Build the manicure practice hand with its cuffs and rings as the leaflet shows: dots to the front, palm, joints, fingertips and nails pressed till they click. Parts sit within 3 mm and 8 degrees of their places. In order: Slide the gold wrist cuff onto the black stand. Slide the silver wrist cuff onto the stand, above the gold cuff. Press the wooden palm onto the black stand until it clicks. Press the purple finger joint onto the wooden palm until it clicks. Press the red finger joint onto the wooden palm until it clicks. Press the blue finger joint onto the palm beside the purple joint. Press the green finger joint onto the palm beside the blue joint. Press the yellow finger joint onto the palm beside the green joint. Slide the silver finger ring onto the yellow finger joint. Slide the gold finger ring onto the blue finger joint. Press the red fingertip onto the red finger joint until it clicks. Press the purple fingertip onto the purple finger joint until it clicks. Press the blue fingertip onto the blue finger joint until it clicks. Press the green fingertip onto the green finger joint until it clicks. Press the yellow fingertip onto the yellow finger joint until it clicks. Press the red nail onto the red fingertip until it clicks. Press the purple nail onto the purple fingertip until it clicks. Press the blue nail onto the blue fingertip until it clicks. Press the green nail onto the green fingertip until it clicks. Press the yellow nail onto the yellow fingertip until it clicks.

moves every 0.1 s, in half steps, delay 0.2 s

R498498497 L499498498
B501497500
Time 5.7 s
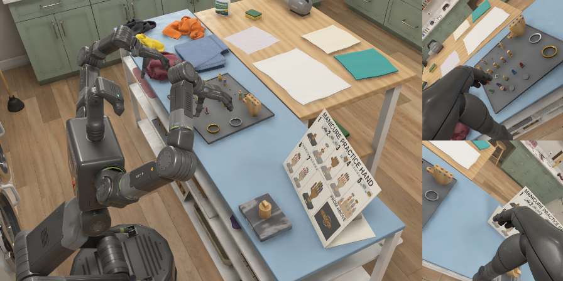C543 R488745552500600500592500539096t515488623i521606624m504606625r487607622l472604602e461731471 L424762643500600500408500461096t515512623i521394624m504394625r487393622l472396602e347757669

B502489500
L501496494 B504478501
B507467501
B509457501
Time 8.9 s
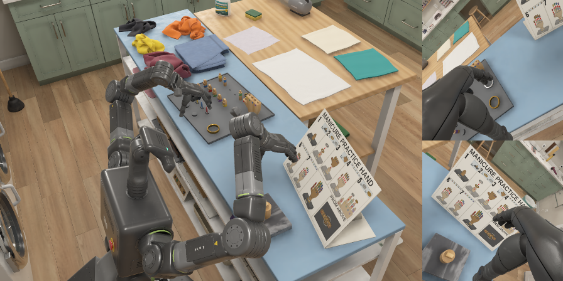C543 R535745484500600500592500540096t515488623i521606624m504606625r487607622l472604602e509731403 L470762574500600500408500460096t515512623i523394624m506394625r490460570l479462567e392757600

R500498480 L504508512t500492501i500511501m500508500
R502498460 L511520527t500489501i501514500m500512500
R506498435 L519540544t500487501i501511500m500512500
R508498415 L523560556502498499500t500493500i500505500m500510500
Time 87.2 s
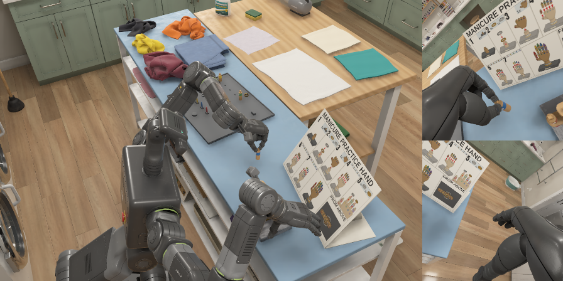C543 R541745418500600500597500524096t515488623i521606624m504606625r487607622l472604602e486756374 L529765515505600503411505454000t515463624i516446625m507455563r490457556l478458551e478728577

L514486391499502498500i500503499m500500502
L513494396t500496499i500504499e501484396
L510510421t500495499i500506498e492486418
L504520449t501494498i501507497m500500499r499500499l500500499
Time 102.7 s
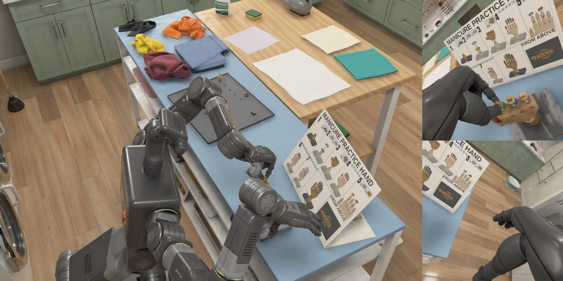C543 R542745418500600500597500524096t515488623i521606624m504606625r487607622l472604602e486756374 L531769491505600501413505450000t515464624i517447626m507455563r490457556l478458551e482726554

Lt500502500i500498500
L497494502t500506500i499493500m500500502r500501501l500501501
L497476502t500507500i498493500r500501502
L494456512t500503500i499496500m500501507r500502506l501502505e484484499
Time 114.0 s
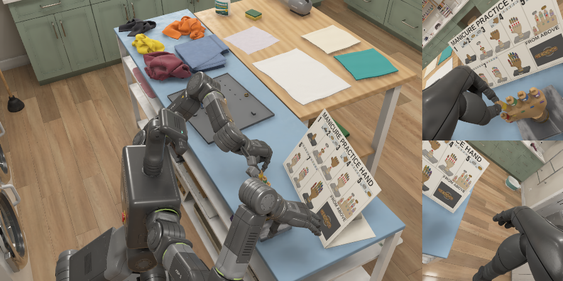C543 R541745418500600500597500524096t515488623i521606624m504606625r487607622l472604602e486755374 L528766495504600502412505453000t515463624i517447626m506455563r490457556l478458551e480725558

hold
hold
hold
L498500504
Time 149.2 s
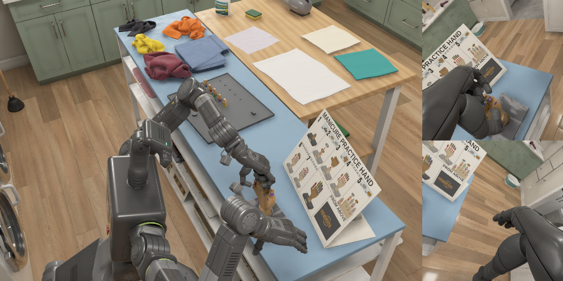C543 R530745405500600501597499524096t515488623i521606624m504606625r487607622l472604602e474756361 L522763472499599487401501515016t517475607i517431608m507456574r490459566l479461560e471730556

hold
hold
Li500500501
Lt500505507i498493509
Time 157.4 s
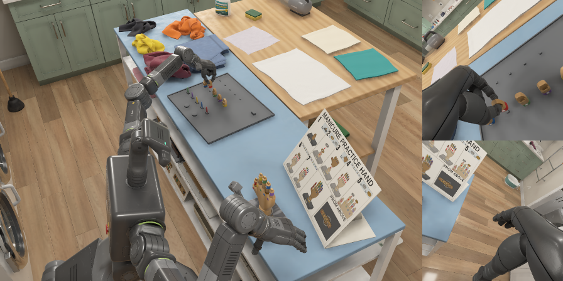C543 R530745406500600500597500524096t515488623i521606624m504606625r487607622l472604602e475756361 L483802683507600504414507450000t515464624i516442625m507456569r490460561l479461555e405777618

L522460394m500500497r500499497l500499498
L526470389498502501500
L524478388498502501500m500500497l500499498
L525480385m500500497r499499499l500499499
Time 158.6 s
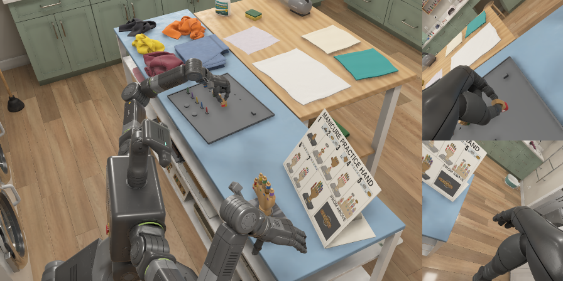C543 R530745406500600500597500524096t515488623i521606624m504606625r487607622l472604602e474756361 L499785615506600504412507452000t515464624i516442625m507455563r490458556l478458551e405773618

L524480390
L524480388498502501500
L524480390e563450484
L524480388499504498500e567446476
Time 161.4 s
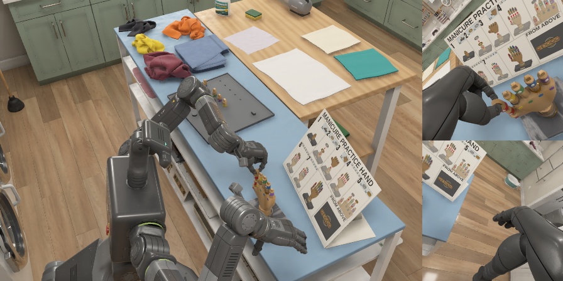C543 R530745405500600500597500524096t515488623i521606624m504606625r487607622l472604602e474755361 L525774502507600503409507459000t515464624i516442625m507455563r490457556l478458551e471734565

L498508501
L498510501e500500500
L498514501e500500500
L500516503
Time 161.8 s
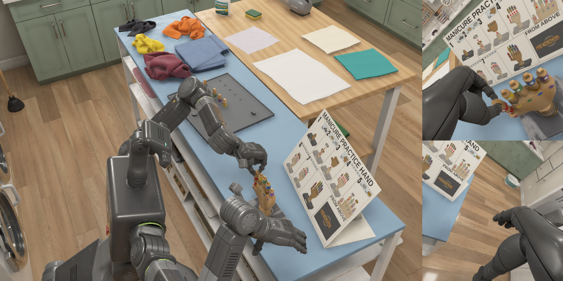C543 R530745405500600500597500524096t515488623i521606624m504606625r487607622l472604602e474755361 L525776502507600503409507459000t515464624i516442625m507455563r490457556l478458551e471734565

L501516504
L501518504
L500520503
L500518503
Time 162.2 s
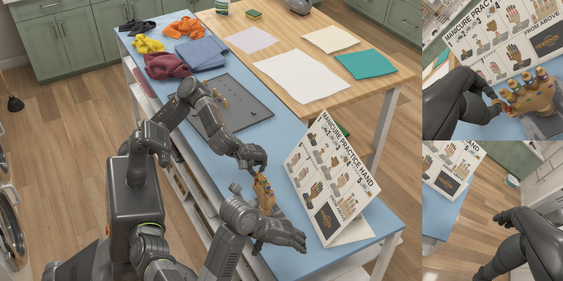C543 R530745405500600500597500524096t515488623i521606624m504606625r487607622l472604602e474755361 L525777502507600503409508459000t515463624i516442625m507455563r490457556l478458551e471735565

Lt503489497
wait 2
L500508503
L498502501t502492498i501508497
L498500501t500497499i500503499
L498498501t500500499i500499500
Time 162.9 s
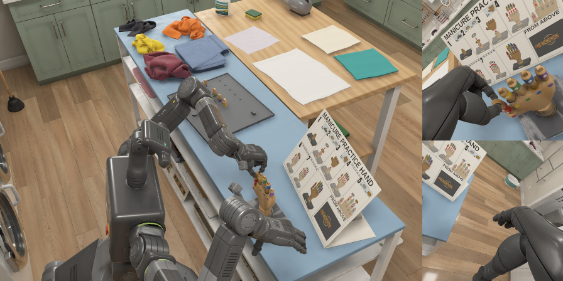C543 R530745405500600500597500524096t515488623i521606624m504606625r487607622l472604602e474755361 L525777502507600503409507459000t515464624i516442625m507455563r490457556l478458551e471735565

Lt500501500i500499500
Lt500501500i500498500
Lt501502500i500498500
L497494502t500505500i499495500m500501502r500501501l500501501
L497474502t500506500m500500502r500500503l501503503
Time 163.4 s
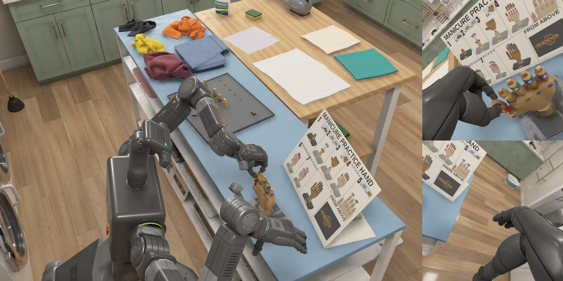C543 R530745405500600500597500524096t515488623i521606624m504606625r487607622l472604602e474755361 L525777502507600503409507459003t515466624i516440625m507455563r490457556l478458551e471735565

L495454509t500504500i499498500m500502505r500501504l501502505
L489456544t500503500i500498500m500503505r500503505l500501503
L482472582t500501500m499501506r500503504l500500505e463500567
L479494607500498500500m499500505r500502503e455512585
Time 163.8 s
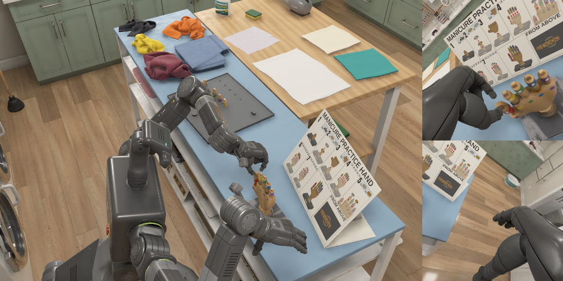C543 R530745405500600500597500524096t515488623i521606624m504606625r487607622l472604602e474755361 L525771503507600503409507459010t515471624i515436625m507456567r490458560l479461554e469733567

L477508611m499499504r500500502l501500504e454524588
L477518611500498500500r500500502e452534588
L476520610500498500500e446538584
L477524611r500499502e441540578
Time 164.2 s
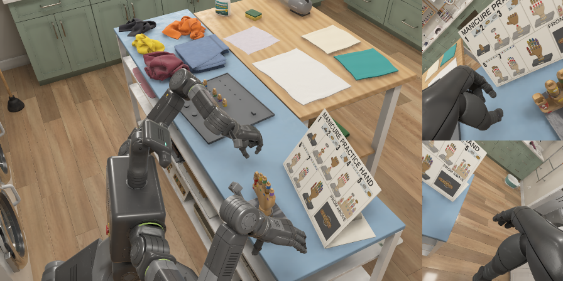C543 R530745406500600500597500524096t515488623i521606624m504606625r487607622l472604602e474755361 L521771525507600503409508458011t515472624i515434625m506457573r490461564l479461559e458738586

L477522611501496502500
L477522611m500500501
L477522611500498500500
L477522611500498500500
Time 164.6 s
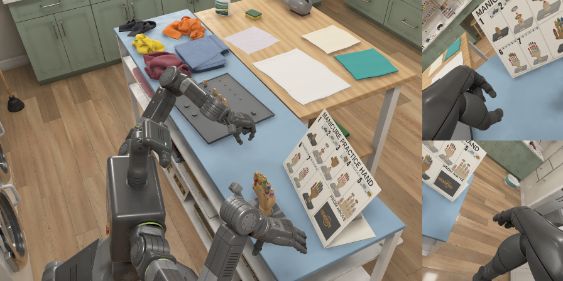C543 R530745405500600500597500524096t515488623i521606624m504606625r487607622l472604602e474755360 L517775545507600503410507457011t515472624i515434625m506457573r490460566l479461560e449744599

L477522611500498500500e425550547
L477522611500498500500e422546540
L477522608
L479522610500498500500
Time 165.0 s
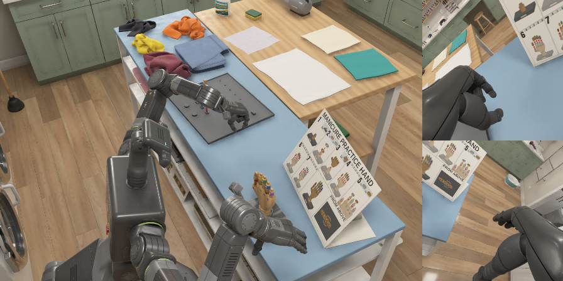C543 R530745406500600500597500524096t515488623i521606624m504606625r487607622l472604602e474755360 L512781572506600503411507455011t515472624i515434625m506457574r490460566l479461560e429758613

L479522610500496500500
L477522611
L477520608
L477520611502498499500
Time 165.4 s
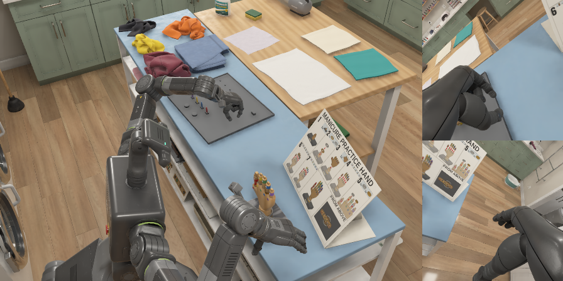C543 R530745406500600500597500524096t515488623i521606624m504606625r487607622l472604602e474755360 L507786595506600503412507454011t515472624i515434625m506457574r490460566l479461560e416768618

L476520607
L476522610500496500500
L477522608
L479522607502498499500
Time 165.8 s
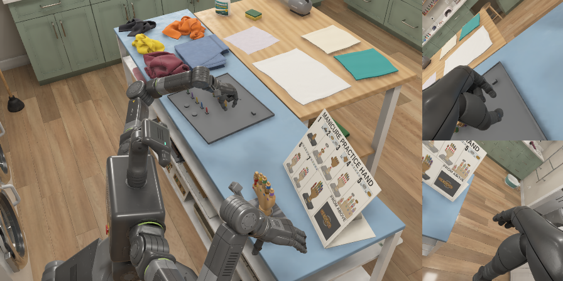C543 R530745406500600500597500524096t515488623i521606624m504606625r487607622l472604602e474755360 L503791618506600503412507453011t515472624i515434625m506457574r490460566l479461560e406775618

L479522610502498499500
L479522610
L479522607502498499500
L478528606502496499500
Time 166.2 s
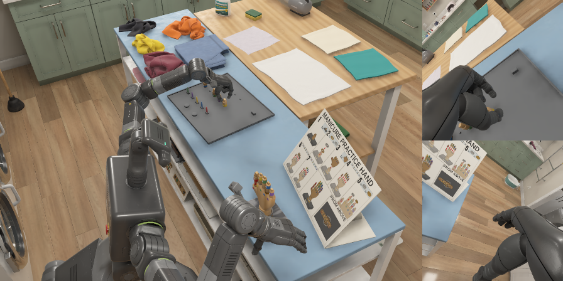C543 R530745406500600500597500524096t515488623i521606624m504606625r487607622l472604602e474755360 L499796638506600503413507452011t515472624i515434625m506457574r490460566l479461560e402778618

L477536598
L483540573
L490538546
L494524522
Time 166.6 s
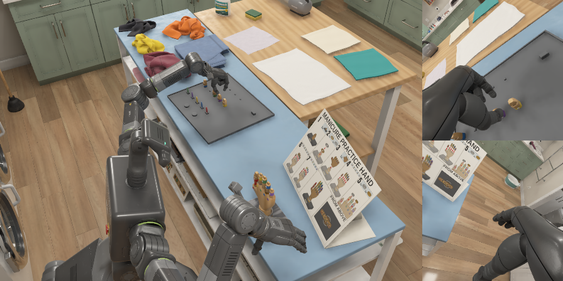C543 R530745406500600500597500524096t515488623i521606624m504606625r487607622l472604602e474755360 L494803663506600503414507450011t515472624i515434625m506457574r490460566l479461560e402779618

L498508507
hold
hold
hold
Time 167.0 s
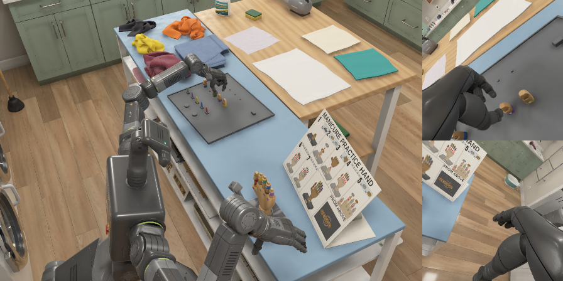C543 R530745406500600500597500524096t515488623i521606624m504606625r487607622l472604602e474755360 L493808667506600503414507450011t515472624i515434625m506457574r490460566l479461560e402780618

hold
L499496496
L500496493
hold
hold
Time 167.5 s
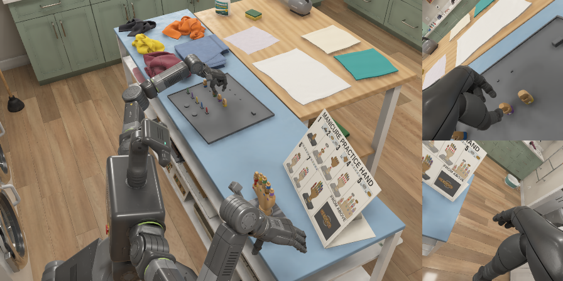C543 R530745406500600500597500524096t515488623i521606624m504606625r487607622l472604602e474755360 L493808667506600503414507450011t515472624i515434625m506457574r490460566l479461560e402780618

hold
L497508500
L497518500
L497522500
L498520497t500498500i500503500
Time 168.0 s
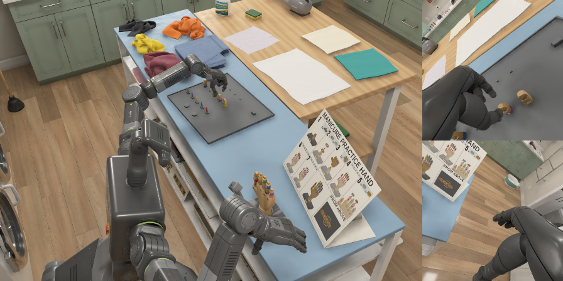C543 R530745406500600500597500524096t515488623i521606624m504606625r487607622l472604602e474755360 L493810667506600504414507450011t515472624i515434625m506457574r490460566l479461560e402780618

L499514496t500495500i500505500
L500506497i500505500
L500500500t500496500i500505500
Lt500496500i500505500
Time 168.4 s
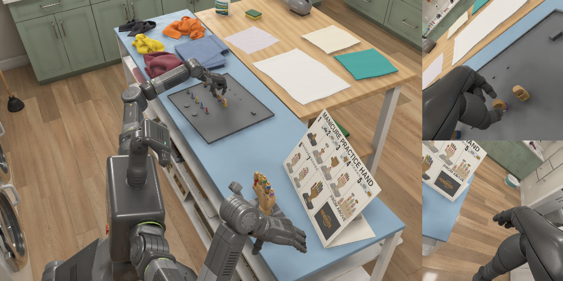C543 R530745406500600500597500524096t515488623i521606624m504606625r487607622l472604602e474755360 L493814667506600504414507450006t515469624i516438626m506457574r490460566l479461560e401781618

Lt500496500i501505500
Lt500496500i501504500
Lt500498499i500504499
L499494498t501494498i501508497m500500498r500500498l500500498
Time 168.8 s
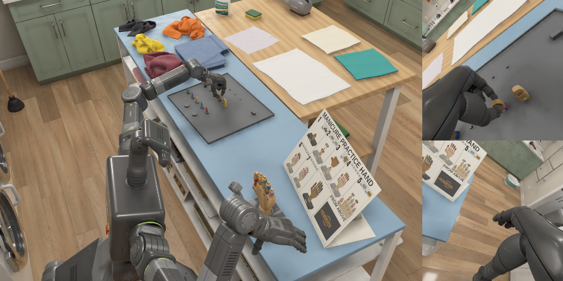C543 R530745406500600500597500524096t515488623i521606624m504606625r487607622l472604602e474755360 L493814667506600504414507450001t515466625i516442626m506457574r490460566l479461560e401781618

L498480497t501489496i502512495m500500497r500500497
L500458493t501488496m500500497r500500497l501500497
L503434478t501487496m500500497r500500497
L508418458m500500497r500500497l501500498
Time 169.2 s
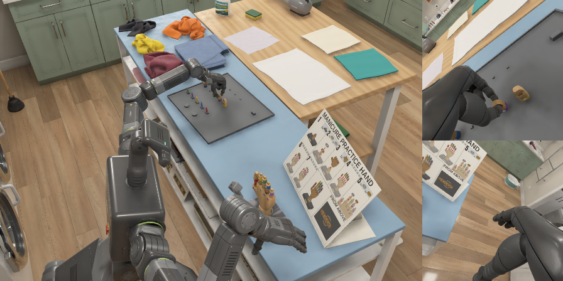C543 R530745406500600500597500524096t515488623i521606624m504606625r487607622l472604602e474755360 L493811667506600503414507450000t515466624i516444625m506457572r490460564l479461558e401780618

L514422433i502511496m500500497r500500497l500500498
L518434413t502489496m500500497r500500497l500500498
L521450400
L521462396m500500497r500499497l500499498
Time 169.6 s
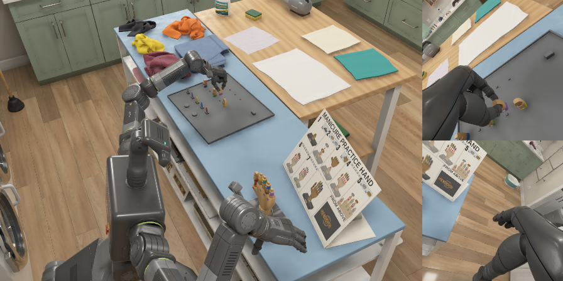C543 R530745406500600500597500524096t515488623i521606624m504606625r487607622l472604602e474755360 L496796656507600504414508450000t515465624i517444625m506456569r490460560l479460555e403778618

L522470394
L523472392498502501500m500500497l500499498
L523472392e532480498
Re496500498 L523472392m500499498r499499499l500499499e534474499
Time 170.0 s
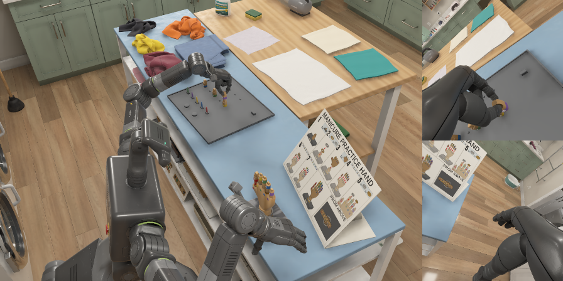C543 R530745406500600500597500524096t515488623i521606624m504606625r487607622l472604602e474755360 L501789635506600504414508450000t515465624i517444625m506456565r491459557l479460553e406777619

L523472392e540470497
L523474392
L523470392500502500500r500498499l500500499
L523472392
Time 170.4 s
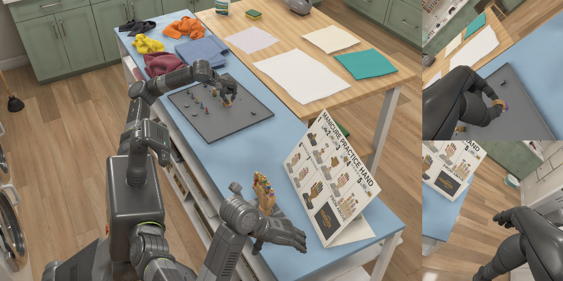C543 R530745406500600500597500524096t515488623i521606624m504606625r487607622l472604602e474755360 L506784612506600504413507450001t515465624i517444625m506455563r490458556l478458552e415771618

L523472392
L522474394e567454476
L522474394498502501500
L522472394
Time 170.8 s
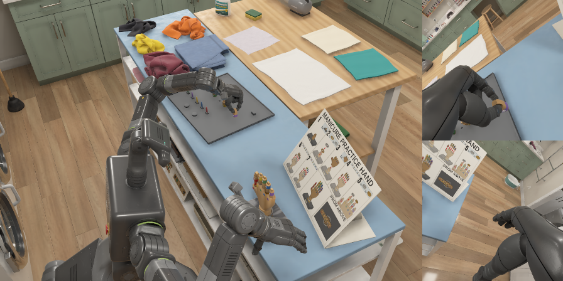C543 R530745406500600500597500524096t515488623i521606624m504606625r487607622l472604602e474755360 L511778589506600504413507451001t515465624i517444625m506455563r490457556l478459551e428763615

L521472393
L521472393e572452452
L521472393500502500500e568450445
L522472394e568452437
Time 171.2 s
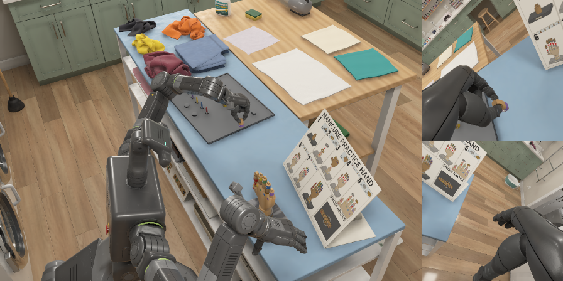C543 R530745406500600500597500524096t515488623i521606624m504606625r487607622l472604602e474755360 L516773567506600503413506452001t515465624i517444625m506455563r490457556l478459551e444754606

L522474394e564454433
L521472396e549442427
L521474396e544444420
L522472394499502498500e545454415
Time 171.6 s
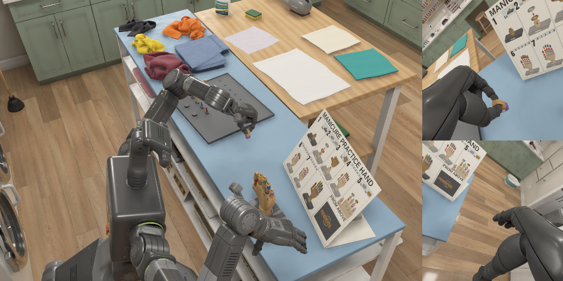C543 R530745405500600500597500524096t515488623i521606624m504606625r487607622l472604602e474755360 L521767544505600504412506452001t515465624i517444625m506455563r490457556l478459551e457743592

L521474396e540458411
L521472396t503488497e528452405
L520472399e525458402
L521474396e530474398
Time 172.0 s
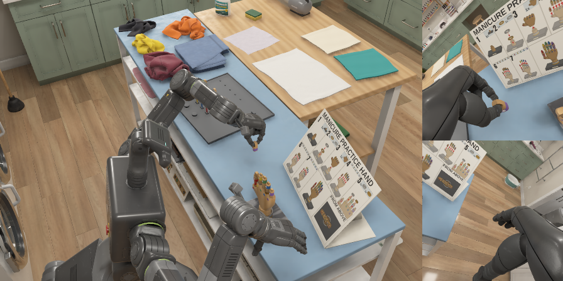C543 R530745405500600500597500524096t515488623i521606624m504606625r487607622l472604602e474755360 L527762521505600503412506453001t515465624i517444625m506455563r490457556l478459551e465732573

L521476396499502498500e529482394
L521480396
L520490399
L520504401
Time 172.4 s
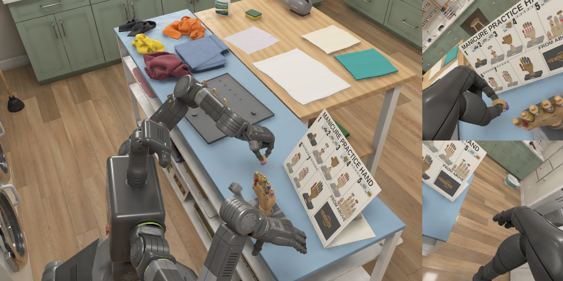C543 R530745405500600500597500524096t515488623i521606624m504606625r487607622l472604602e474755360 L532757499505600503412506453000t516465624i517444625m506455563r490457556l478459551e470728551

L513524432
L506536462
L501524489499502498500
hold
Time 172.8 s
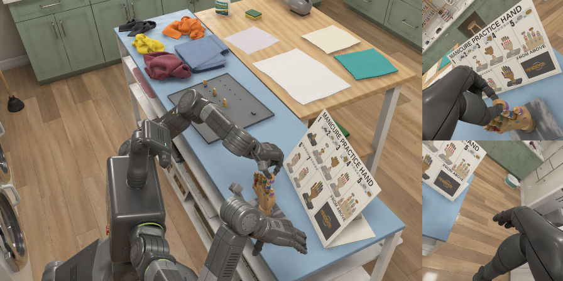C543 R530745405500600500597500524096t515488623i521606624m504606625r487607622l472604602e474755360 L535759481505600503412506454000t516465624i517444625m506455563r490457556l478459551e474730537

hold
hold
hold
hold
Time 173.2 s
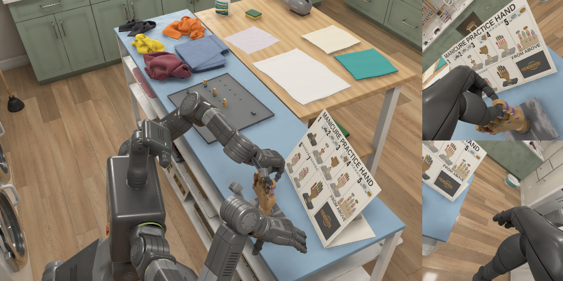C543 R530745406500600500597500524096t515488623i521606624m504606625r487607622l472604602e474755360 L536762480506600503411507454000t516465624i517444625m506455563r490457556l478459551e475731537

L498500504
L496500505
hold
hold
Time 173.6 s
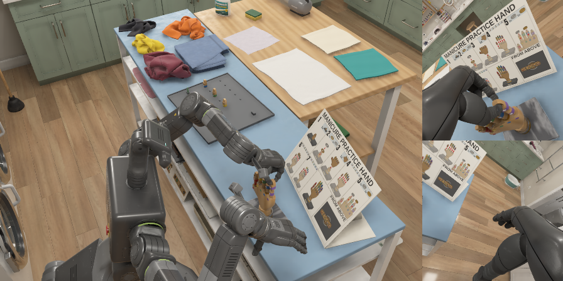C543 R530745405500600500597500524096t515488623i521606624m504606625r487607622l472604602e474755360 L536763480506600503411507454000t516465624i517444625m506455563r490457556l478459551e475731537

hold
L497498502501502502500
L496500505501506504500
hold
L498500504
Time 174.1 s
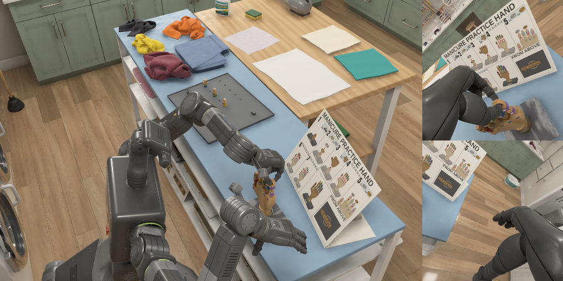C543 R530745405500600500597500524096t515488623i521606624m504606625r487607622l472604602e474755360 L536763480504600503410505456000t516465624i517444625m506455563r490457556l478459551e475731538

L497502502
L497504502e498496497
L497506502
L497506502
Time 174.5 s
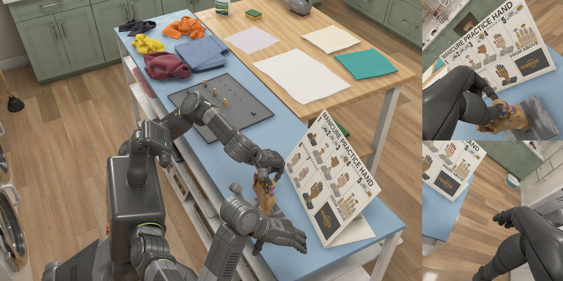C543 R530745405500600500597500524096t515488623i521606624m504606625r487607622l472604602e474755360 L536764481504600503410505457000t516465624i517444625m506455563r490457556l478459551e475731538

L498510501t501488496
L498512501
L498516501
L500518503
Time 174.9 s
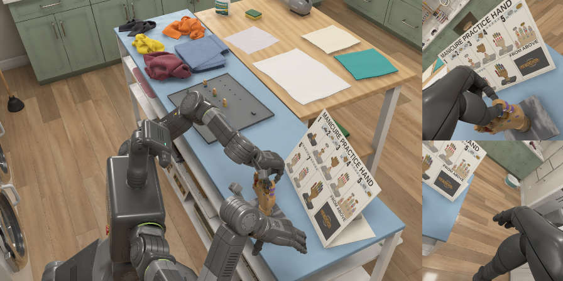C543 R530745405500600500597500524096t515488623i521606624m504606625r487607622l472604602e474755360 L536765481504600503410505457000t516465624i517443625m506455563r490457556l478459551e475732539

L500518503
L501520502501502502500
hold
hold
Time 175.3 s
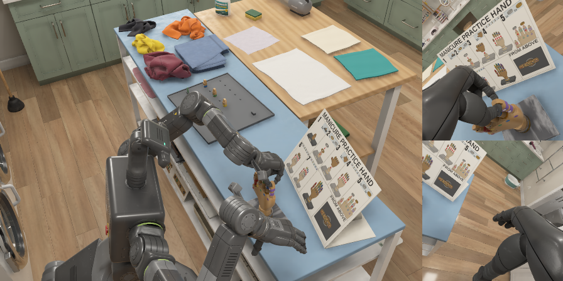C543 R530745405500600500597500524096t515488623i521606624m504606625r487607622l472604602e474755360 L536767481504600503410505457000t516464624i517443625m506455563r490457556l478459551e476733539

hold
L497506502
L497502502t501492498i501509498
L498500501t500497499i500503499
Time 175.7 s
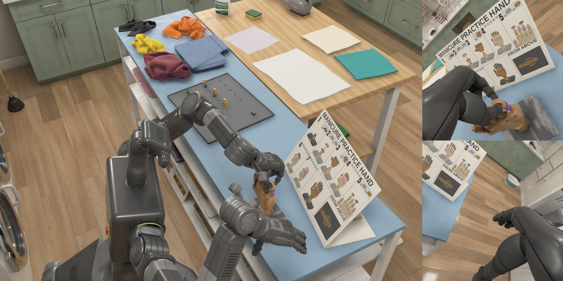C543 R530745405500600500597500524096t515488623i521606624m504606625r487607622l472604602e474755360 L536767481504600503410505457000t516464624i517443625m506455563r490457556l478459551e476733539

L497498502t500501500i500499500
L496498501t500501500
Lt500502500i500498500
Lt500502500i500498500
L497494502t500505500i499494500m500500502r500501501l500501501
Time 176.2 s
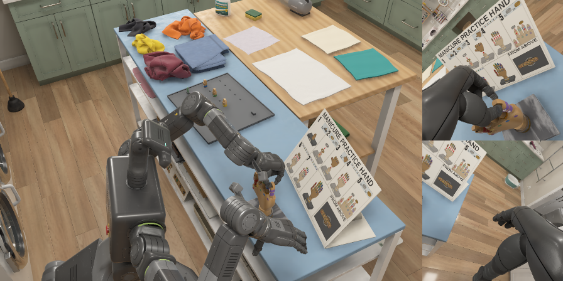C543 R530745405500600500597500524096t515488623i521606624m504606625r487607622l472604602e474755361 L536767481504600503410505457003t516466624i517441626m506455563r490457556l478459551e476733539

L497474502t500505500m500502504r500501502
L495454509t499502500i499498500m500501507r500502506l500501504
L485454542t499502500i499498499m500500504r500501504
L477466581m500500503r500501507l501501506e478482570
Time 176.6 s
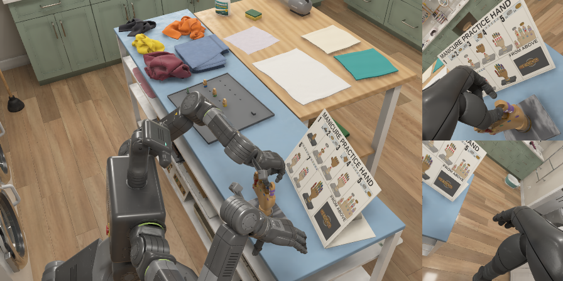C543 R530745405500600500597500524096t515488623i521606624m504606625r487607622l472604602e474755360 L536762481504600503410505457009t516471624i516436626m506457567r490458558l478460552e475731538

L471488606500498500500i500498500m500500502r500501505e476490597
L468504613m500500502r500501503l501501504e475502602
L469516610500498500500m500500502r500500501e474512604
L467520608m500500502r500500501e469518600
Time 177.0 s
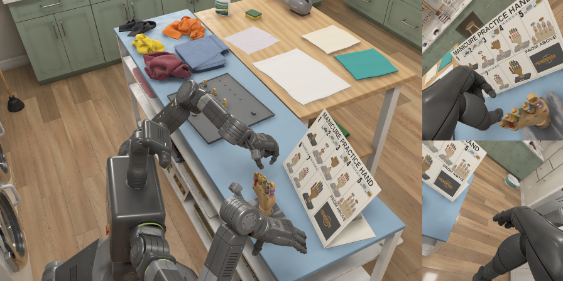C543 R530745406500600500597500524096t515488623i521606624m504606625r487607622l472604602e474755361 L530759500504600503410505457012t515472624i515434625m506457571r490460565l479461559e470729557

L466518607500498500500m500500502e462520598
L467518608m500500502e458524593
L469518610e453528589
L467520608
